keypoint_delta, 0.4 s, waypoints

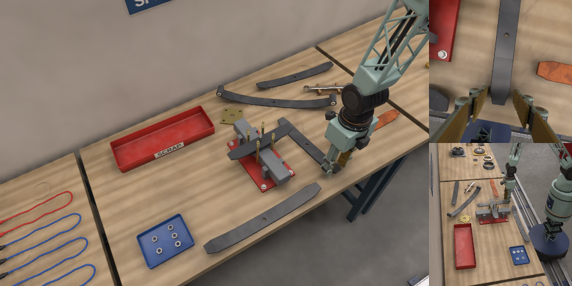R 339 931 586, 0 100 0, 85 0 52, 62. Base. Camera 960, -7 79 61, 100 9 0

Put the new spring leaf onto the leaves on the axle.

R426466612502500498500500501 B500500500
